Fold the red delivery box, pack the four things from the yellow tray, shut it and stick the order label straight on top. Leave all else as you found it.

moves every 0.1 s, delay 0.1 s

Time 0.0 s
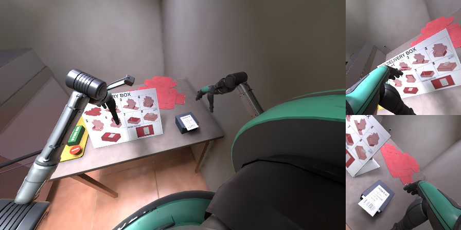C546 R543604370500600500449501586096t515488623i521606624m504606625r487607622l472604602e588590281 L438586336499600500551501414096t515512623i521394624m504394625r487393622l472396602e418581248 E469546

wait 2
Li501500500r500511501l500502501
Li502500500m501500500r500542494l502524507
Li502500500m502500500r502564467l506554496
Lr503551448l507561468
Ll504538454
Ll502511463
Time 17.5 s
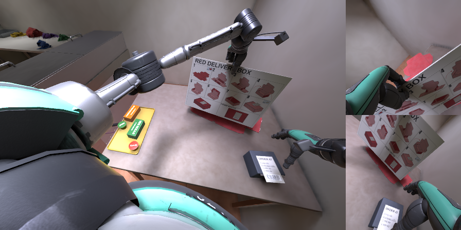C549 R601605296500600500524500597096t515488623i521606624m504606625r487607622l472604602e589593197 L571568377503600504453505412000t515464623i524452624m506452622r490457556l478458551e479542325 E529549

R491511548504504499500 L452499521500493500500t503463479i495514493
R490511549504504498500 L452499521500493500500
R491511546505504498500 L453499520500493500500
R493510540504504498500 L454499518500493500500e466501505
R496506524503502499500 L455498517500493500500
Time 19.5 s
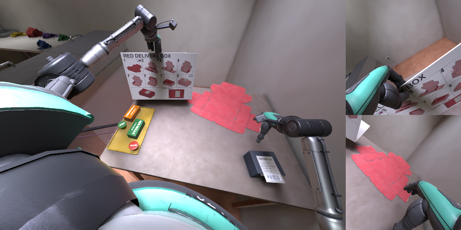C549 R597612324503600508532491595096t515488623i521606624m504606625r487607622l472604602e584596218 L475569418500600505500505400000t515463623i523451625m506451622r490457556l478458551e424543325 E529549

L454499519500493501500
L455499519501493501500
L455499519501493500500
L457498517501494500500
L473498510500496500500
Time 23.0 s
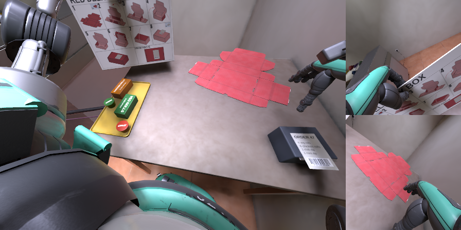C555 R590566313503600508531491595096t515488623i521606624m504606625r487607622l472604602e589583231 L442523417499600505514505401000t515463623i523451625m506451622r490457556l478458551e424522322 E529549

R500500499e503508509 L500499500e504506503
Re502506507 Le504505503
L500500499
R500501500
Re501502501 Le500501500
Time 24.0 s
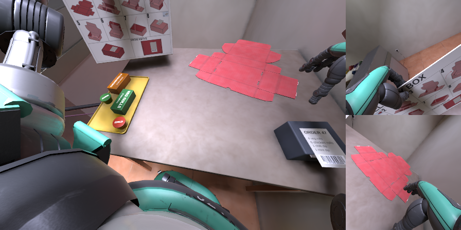C556 R589560311503600508531491595096t515488623i521606624m504606625r487607622l472604602e589581233 L440518415499600505515505401000t515463623i523451625m506451622r490457556l478458551e424519322 E529549

L504517500
L504522501500501500500
L503522500501501500500
L502521499
L500521499
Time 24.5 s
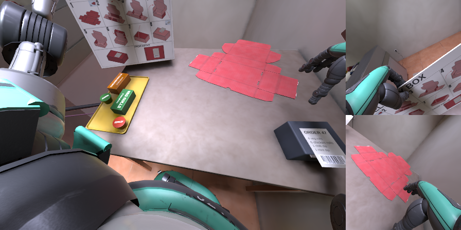C556 R589561311503600508531491595096t515488623i521606624m504606625r487607622l472604602e589581233 L442528415499600506513506401000t515463623i523451625m506451622r490457556l478458551e420526320 E529549

L500521499
L500520499
L500517500
R500500499 L499513502
L499510507
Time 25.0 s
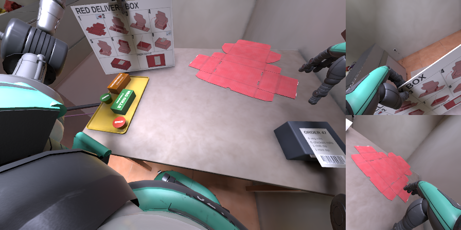C556 R589561311503600508531491595096t515488623i521606624m504606625r487607622l472604602e589581233 L442537416499600506513506401000t515463623i523451625m506451622r490457556l478458551e416530319 E529549

L498508513
L498508519
L497509523
L497511524
L497511523t503464480m498515491
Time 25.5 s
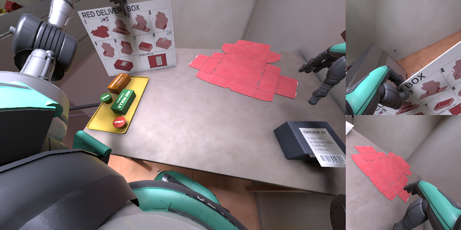C556 R589561311503600508531491595096t515488623i521606624m504606625r487607622l472604602e589581233 L441541425500600506513506401000t515463623i524451625m506450623r490457556l478458551e425528323 E529549

L497512520501500500500
L497512518502500501500
L497512518503500501500
L497512517503500501500t503465481i495518492m498517490
L498510512
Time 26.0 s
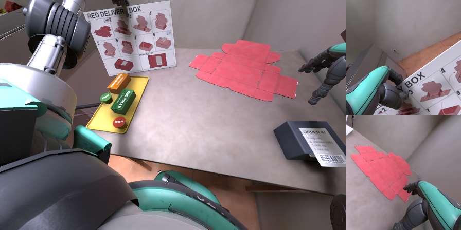C556 R589561311503600508531491595096t515488623i521606624m504606625r487607622l472604602e589581233 L440544434500600507513507401000t515462622i524448625m507450623r490457556l478458551e435523326 E529549

Li494521490m498517489
Lt504466481i495524488
hold
L499500501500500500500i494521490
hold
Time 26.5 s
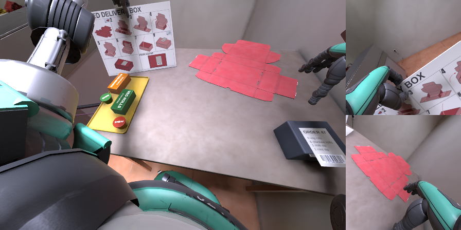C556 R589561311503600508531491595096t515488623i521606624m504606625r487607622l472604602e589581233 L440544434500600505513505401000t514463622i523449625m506450623r490457556l478458551e440519326 E529549

Li495518492
hold
hold
L500499500500500500500
hold
hold
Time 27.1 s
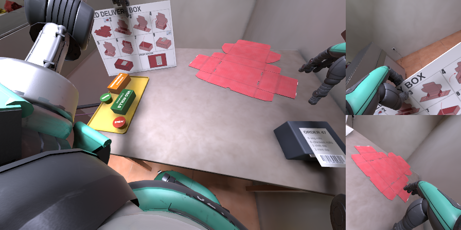C556 R589561311503600508531491595096t515488623i521606624m504606625r487607622l472604602e589581233 L440544433501600503514503401000t514463622i524450625m506450623r490457556l478458551e441517326 E529549

hold
hold
L498502503t502479492i497510496m499510494
Lt500498500i500501500m500501500
Lt500501500i500499500m500499500
L499502503t500501500i499499500m499498500
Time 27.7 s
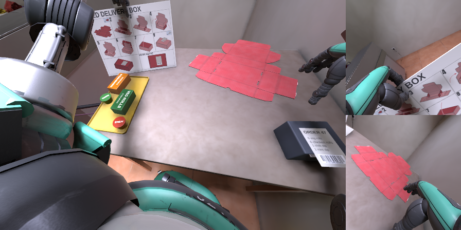C556 R589561311503600508531491595096t515488623i521606624m504606625r487607622l472604602e589581233 L440544433500600504514503401002t514465623i525447626m506449624r490457556l478458551e440518326 E529549

Lt500501499i499500499m500498499
Lt500502499i500499499m500498499
Lt500508500i501489499m500489500r500501502l500501501
Lt500514502i500480499m500483502r500502506l501502505
Lt501517502i499475498m500479502r500501504l500501504
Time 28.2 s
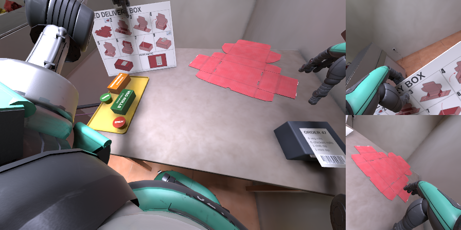C556 R589561311503600508531491595096t515488623i521606624m504606625r487607622l472604602e589581233 L440545434500600504514504401014t514470623i525441625m506441624r490458557l478459551e440519326 E529549

L500499500t501518501i498476498m500475500r500502504l501502504
Lt501515500i499486500m500476498r500501505l500501504
Lt500508500i500494502m500490500l501501504
Lt500502500i500500502m500500501r500499503
Lm500505501r500500502
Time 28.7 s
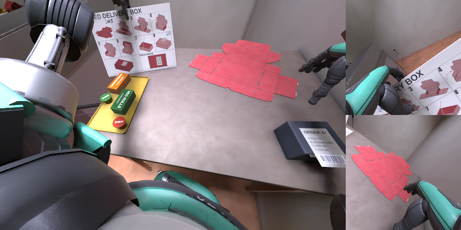C556 R589561311503600508531491595096t515488623i521606624m504606625r487607622l472604602e589581233 L440544434500600505514505401063t515492624i523414625m506412625r490460565l479461559e440519326 E529549

Li500501500l500500501
hold
Lm500501500
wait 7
L499501501501500500500
L498505505504501501500
L498505506505501502500
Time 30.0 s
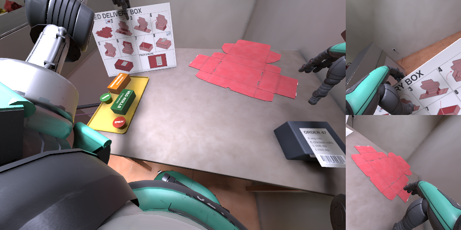C556 R589561311503600508531491595096t515488623i521606624m504606625r487607622l472604602e589581233 L440545434500600505514505401060t515491624i523415625m506416625r490460566l479461560e440519326 E529549

L498500504505500501500
L500493501505500500500
L499489500505500500500
L500485499506500501500
L500481498506500501500
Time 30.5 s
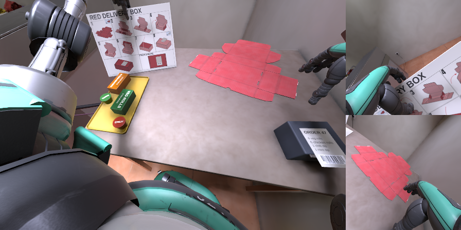C556 R589561311503600508531491595096t515488623i521606624m504606625r487607622l472604602e589581233 L439543436498599515513515402060t515491624i523415625m506416625r490460566l479461560e432526325 E529549

L501479495506501501500
L504476489505501500500
L510479480504503500500
L518487469501506500500
L525495461499508500500
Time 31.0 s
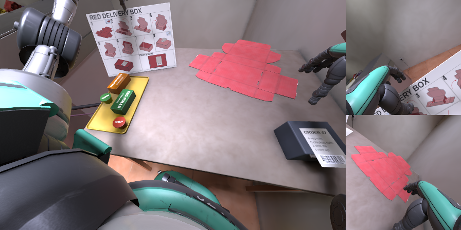C556 R589561311503600508531491595096t515488623i521606624m504606625r487607622l472604602e589581233 L442533431498597524510524403060t515491624i523415625m506416625r490460566l479461560e421530321 E529549

L530500456498509500500
L532503455498510500500e473507485
L534505456498511500500
L535506458497512500500
L538509461497513500500
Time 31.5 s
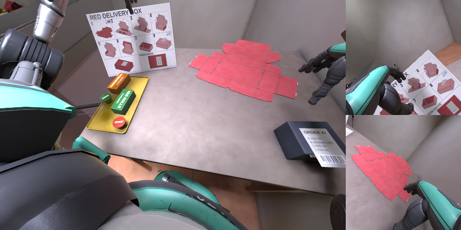C556 R589561311503600508531491595096t515488623i521606624m504606625r487607622l472604602e589581233 L456533411501597523495523403060t515491624i523415625m506416625r490460566l479461560e410533316 E529549

L540511464497513500500
L542513466497514501500
L543514468497515501500
L544515470497515501500e505504503
L544515471497515500500e508504505
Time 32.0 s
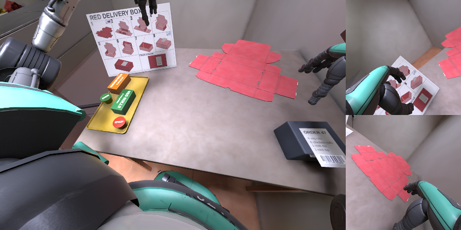C556 R589561311503600508531491595096t515488623i521606624m504606625r487607622l472604602e589581233 L479540391504598518469518407060t515491624i523415625m506416625r490460566l479461560e409537314 E529549

L544515470497515500500e510505506
L544515470498515501500
L545515470498515501500
L544516470498515501500
L544515470498515501500
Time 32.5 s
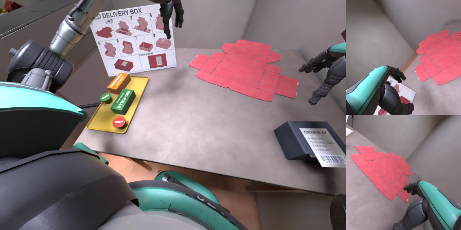C556 R589561311503600508531491595096t515488623i521606624m504606625r487607622l472604602e589581233 L499547377506599513448515416060t515491624i523415625m506416625r490460566l479461560e414539317 E529549

L544515471498515501500
L544515471497515501500
L544515470497515501500e524507508
L544515470498515500500e526506508
L536512475499512500500
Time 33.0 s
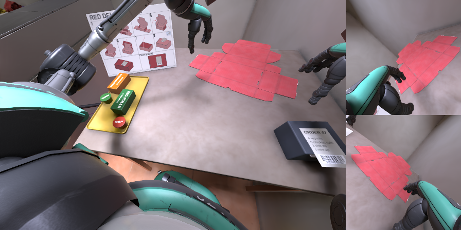C556 R589561311503600508531491595096t515488623i521606624m504606625r487607622l472604602e589581233 L522555361507600507427510432060t515491624i523415625m506416625r490460566l479461560e426544321 E529549

L519507487499507500500
hold
L499500500
hold
hold
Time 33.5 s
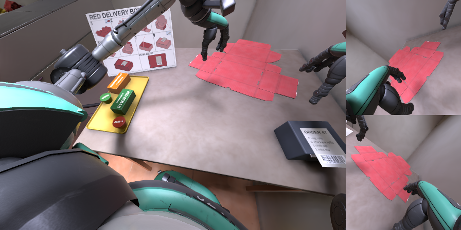C556 R589560311503600508531491595096t515488623i521606624m504606625r487607622l472604602e589581233 L532558355507600505420509441060t515491624i523415625m506416625r490460566l479461560e431545323 E529549

hold
L500499500e507512498
L500499500e515525496
Le521534494
Le524535492
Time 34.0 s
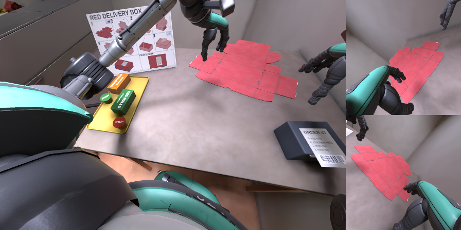C556 R589561311503600508531491595096t515488623i521606624m504606625r487607622l472604602e589581233 L532558355507600505420509441060t515491624i523415625m506416625r490460566l479461560e436554322 E529549

Le528534489
L500500500e530532487
Le533530485
Le535528484
L500500500e537524482
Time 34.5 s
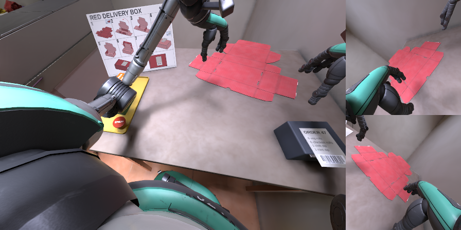C556 R589561311503600508531491595096t515488623i521606624m504606625r487607622l472604602e589581233 L532558355508600505420509441060t515491624i523415625m506416625r490460566l479461560e452570315 E529549

Le539521480
Le539517479
L500500499e527510485
Le512503493
hold
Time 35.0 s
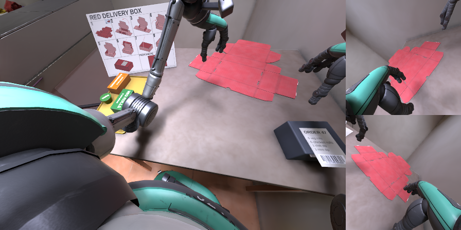C556 R589561311503600508531491595096t515488623i521606624m504606625r487607622l472604602e589581233 L532559355508600505420509441060t515491624i523415625m506416625r490460566l479461560e466578307 E529549

hold
hold
Lt501500500
Lt519495501i501489499m500495501r500500502
Lt544469493i502471493m500476501r499498521l500501507
Lt553444477i503451479m499452492r495468550l495489532
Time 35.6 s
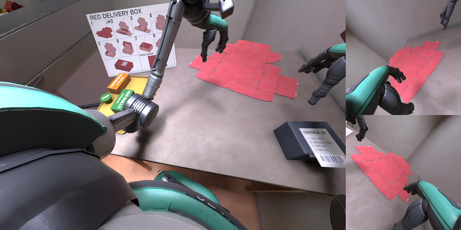C556 R589561311503600508531491595096t515488623i521606624m504606625r487607622l472604602e589581233 L532559355507600505420509441063t526489625i524409625m506413626r490460568l479461560e466578307 E529549

Lt535428460i502455475m498447483r493416542l486453543
Lt497431455m498462482r493400508l479425522
Lt485457470i500489490m499482487r497432486l485429494
Lt485479485i500496495m500490491r500475485l494461484
Lt493493495m500493493r500493494l501487490
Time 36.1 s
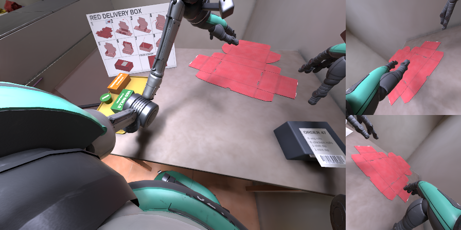C556 R589561311503600508531491595096t515488623i521606624m504606625r487607622l472604602e589581233 L532559355507600505420509441029t561400576i526358599m504353608r483362604l459386593e466578307 E529549

Rt501500500i500501500 Lt496498499r500495495l501495495
Rt520512503i501507497m500504500r500501500 Lr500495496
Rt550542495i502517492m500514497r499509497l499502499 Lt499500501r500497497
Rt559571477i504532479m500534488r498516493l495508495
Rt534588458i505530478m500534485r496530483l491514489
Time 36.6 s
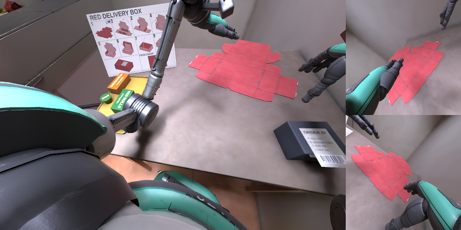C556 R589561311503600508531491595090t551511624i522616620m504616624r487612620l471605602e589581233 L532559355507600506420509441029t556396574i527357597m504347602r483356598l460377585e466578307 E529549

Rt494578456m501528482r496523485l490515486
Rt479549471r497519484l493509490
Rt481523485i500504495m500509492r499510490
Rt491507496i500503496l498503496
R500503501t496502500i500503496r500502498 L503503502
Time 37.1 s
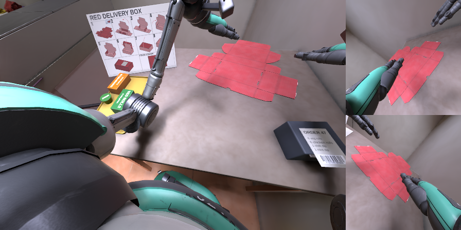C556 R589561311503600508531491595028t559603574i526640602m504653603r483644598l461618591e589581233 L532559355507600505420509441029t556396574i527357597m504347602r483355598l460377585e466578307 E529549

R500515505497499501500 L517517507499499501500e493497506
R500528510493498502500 L531532513498499503500e490493509
R499535513492498503500t501500500l500503497 L537541517498498503500e497493508
R499535513492498502500 L538541517498498502500e503491506
R499535512492498502500 L538542516498499502500e507489507
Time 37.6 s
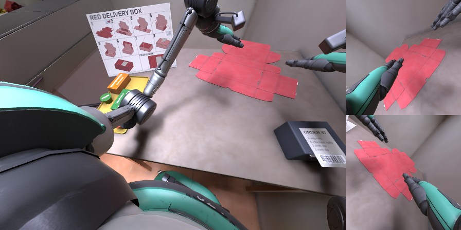C556 R589572315500600499529501596028t557603575i526640602m504654602r483645598l460621588e587583232 L544571360503600503421504439029t556396574i527357597m504347602r483355597l460377585e465574310 E529549

R499533512493498502500t499500500l500502497 L538540516498499502500e511485508
R499534512493498503500t498501500l499502497 L538542516498498502500e516483507
R500534512492498502500 L539541517499498502500e525483502
R500534512492498502500t500501500 L539541518499498501500
R499531511493498502500t500500499 L536537515499499501500
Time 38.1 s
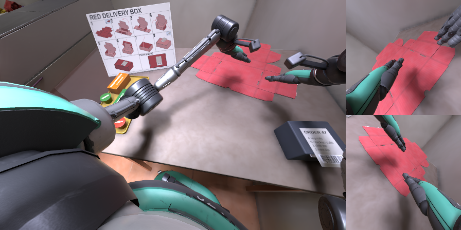C556 R588590321496599484525516595028t556604575i526640602m504654602r483645598l460622587e585583234 L563592368498600499422498437029t556396574i527357597m504347602r483355597l460377585e477565312 E529549

R499519506t501500500l500501498 L522523508
Rl500502497
R499500499l500502498 L500500500
Rt499500500l500503497
Rt499500500
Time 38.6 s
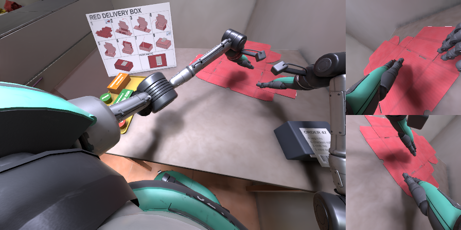C556 R588596323495598480523521595028t557604574i526640602m504654602r483645598l460622586e584583235 L571600372497600498422497437029t556396574i527357597m504347602r483355597l460377585e483562311 E529549

Rl499502497
R501503500 L500503500
R500508500 L500508500
R500512500 L500513499
R500513500 L500514499
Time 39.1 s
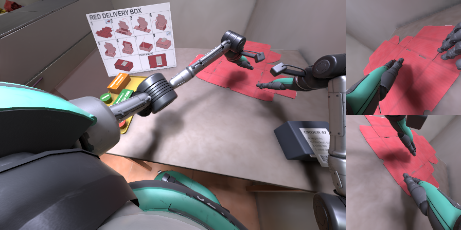C556 R588599323495598480523521595028t556604574i526640601m504654602r483645598l460623585e583584234 L571603372498600498422497437029t556396574i527357597m504347602r483355597l460377585e483563310 E529549

R500513500 L499514500
R499513500 L499514500
R499510500 L500510499
L500505499500499500500
Rm500498502
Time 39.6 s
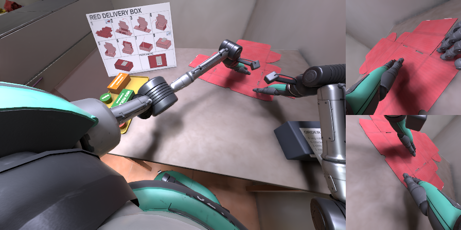C556 R588605323495598480523521595028t556604574i526640601m504654602r483645598l460623585e583586232 L571609371498600498422497437030t556396574i527357597m504346601r483355597l460377585e483565309 E529549

hold
Rm500498501l500501498
R500502500m501500499 L500502501
R500505499 L500505500m500502502
R500506499l500501498 L500506500
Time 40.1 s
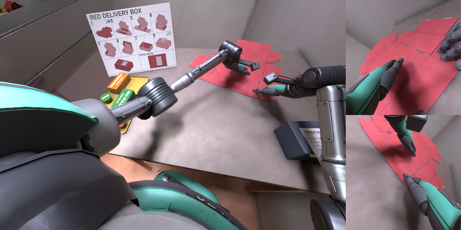C556 R588605323495598480523520595028t556604574i526640601m504654601r483645598l460623586e583586232 L571609372498600499423498436030t556396574i527357597m505345600r483355597l460377585e483565309 E529549

R500506499l500501498 L500507500m499503503
R500506500 L499508500m500503504
R500507500 L499508500m500503504
Ri501503496m500498502 L499508501
R501506500i501503496 L500507501m500505506
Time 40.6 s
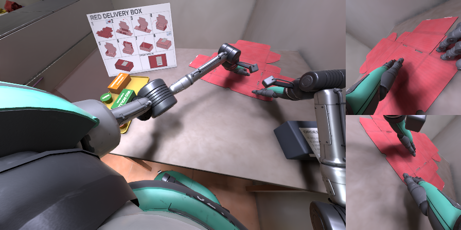C556 R588607323496598482524518595030t556604574i526641600m504656598r483645598l460622587e583587231 L571611372500600500423500436031t556396574i527357596m504344598r483355597l460377585e483566309 E529549

Ri501503495m500498503 Lm500505507
Ri501503495 Li500501501m500506507
Ri501503495m500497504 Lm500506508
Ri501503494m500496505 Li500500501m500508509
R500506501i501503494m500495506 L499508500i500501501r499501501
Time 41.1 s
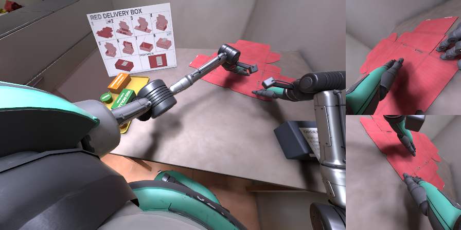C556 R588607323496598483524518596031t556604574i527642598m504657598r483645598l460622587e583587231 L571611372500600501423501436031t556396574i527357597m504344599r483355597l460377585e483566309 E529549

R500508500i501504493 L499509500i501500500m500508509
R500509500i500503496m500495507 L499510500i500500499m500508509r500500501
R501509500i500502497m501494508 L499511501m501509510
Rm501493509 Li500500501
R501508501m501492510 Li500500501m501510511r500501500
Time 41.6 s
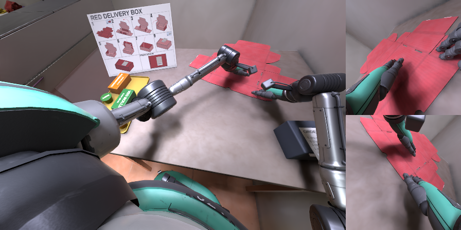C556 R588607323496599484524516596032t556604574i527644597m504657597r483645597l460622587e583588230 L571611372501600501423502436031t556396574i527356596m504344598r482354597l460377585e483567309 E529549

Ri500501499m501491511 Lm501511511
Lm501510511r500501501
R502508501i500502497m501490511 L499510500m501511511r500500499
R510509500495501502500i500502497 L499511497495501505500
R521510500495502502500m500490511 L499511494495502505500m501512512r500499498
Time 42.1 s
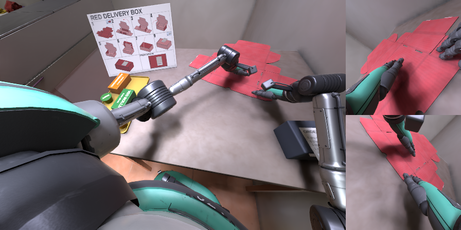C556 R589607323497599485524515596031t556604574i527644597m507656599r483645598l460622587e583588230 L572611372501600502423502437030t556396574i527356597m504345599r482356598l460377585e483567309 E529549

R529511501495504502500i500502498m497489512 L498512491
R533511502495506502500m492488512 L498512489496502505500m503512512r501499498
R532511504496507501500i500502497m490488513 L498513489496503505500m503512513r501500498
R531511507495507501500i500500499m489488513 L498513489495503504500m503512513r501501499
R530511511495507501500i500499501m488489512 L497513491495503504500r500499497
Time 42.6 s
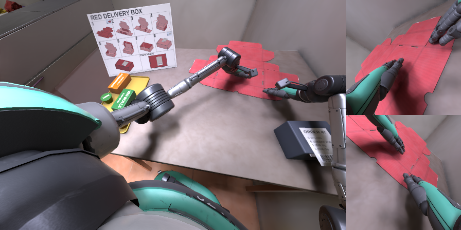C556 R603608325496599489530512595031t556604574i527645595m513653601r483645598l460622587e586586230 L572612368501600502420502439032t556396574i527355596m503343597r483354597l460377585e481570308 E529549

R528511514495507502500i500498502m487489511 L498513493m503514515r500499496
R525512517495507502500m487489510 L498513494495502505500r500500498
R524512519495507502500m486490509 L499513494495502505500i500502502m503515516r500501500
R522512521495507502500m486491508 L499513494496503505500m504516517r499500501
R520512522495506502500m488491508 L498514494i500503503m503517518r499499501
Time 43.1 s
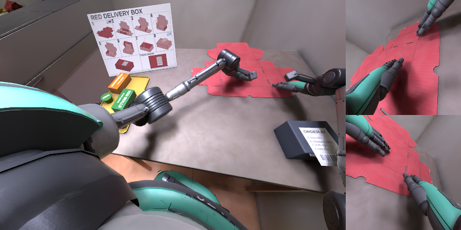C556 R614608335496600492537509592028t556604574i527643597m505650605r483645598l460622587e588580238 L572612365502600502418502443032t556396574i528355595m505342596r483354594l460377585e479572308 E529549

R514511516494505502500m490491508l500501498 L498514496i499503503m502518519r499501503
Rm492492507l499502497 L498513498495501506500i499504504m502519519r500503505
R504512501m494493506l500502498 Lm502519520r500502502
Rm495495505l499503497 Lm502520520r501503504
Rm496496504 L498514498m502521521
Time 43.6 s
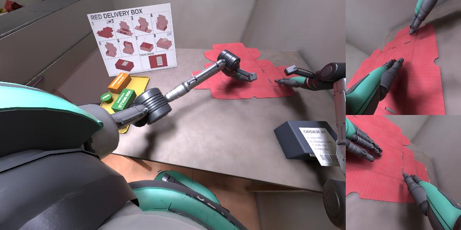C556 R616608339497600493540508591027t556604574i527643597m501648607r483645598l460622586e588577242 L572612364502600502418503443032t556396574i527356595m504342596r482353595l460377585e479572307 E529549

R505513503495500503500m496497503l499502497 L497514493495498506500m503522521
R508514507495499503500m497498502 L497515486495494506500i500504504m503523522r501504504
R508514511496498502500m497499501 L496516481495492506500m503524522
R506514512496497502500m498499502 L496516479495491506500i500504504m503525523r501504505
R503513513497497502500m499498502 L495516479495491506500m503526523
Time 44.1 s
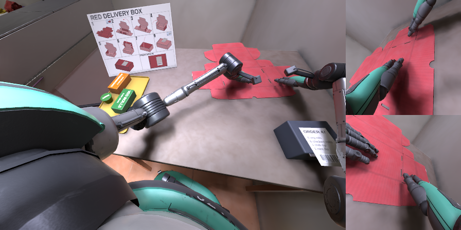C556 R619609342499600494537506593030t556604574i527643597m497654601r483645598l460623585e587576244 L571612358503600502424504435031t556396574i526357596m504343598r482354596l460377585e476577305 E529549

R501512514498496502500m503497504 L496516479494491506500m503527523
R499512516498496502500 L496516479494491506500i501503504m503527524
R498513517498495502500 L497516479493490507500m502528524r501503503
R495514518498494502500m506497504 L498516480493490506500i501503504m502528524
R493514518498494502500m508497504 L499516481493490506500m502529524
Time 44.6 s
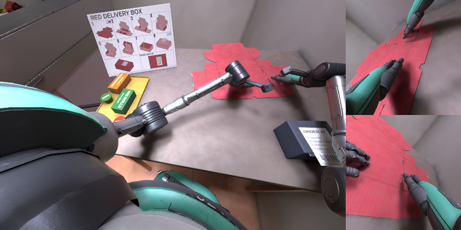C556 R619611350500600499531501595030t556604574i527643597m495654601r482645598l460623585e586572248 L571612349503600503437504423030t556396574i527358598m505345600r483355598l460377585e475582301 E529549

R494512513497496502500m509497504 L499517486493493506500i500502503m502529524r500503503
R496511506m509497504l500501498 Li500501502m502529523
Rm511496504 Li500501501m502530523
Rm512496504 Li500501501m502530524
Rm512496504l500501498 Lr500502502
R498508501m513496503l500501498 L497514498m502530524
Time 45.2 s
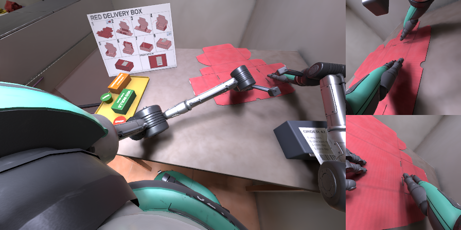C556 R617612353501600502529498596030t556604574i527643597m498654601r482645598l460623586e585571250 L571612346503600504442505419029t556396574i527358598m504345600r483356598l460377585e476583299 E529549

R498505501m512496503 L497511498r500501502
R498502501m513497501 L497507499i500500501
R498499500494498502500m513497501 L496505500492501506500i500500499
R499494497494500502500m510499499 L492499502491501507500i500499498r500500499
R500488495494503503500m507497500 L487493504490502508500m500527520r500498498e502487513
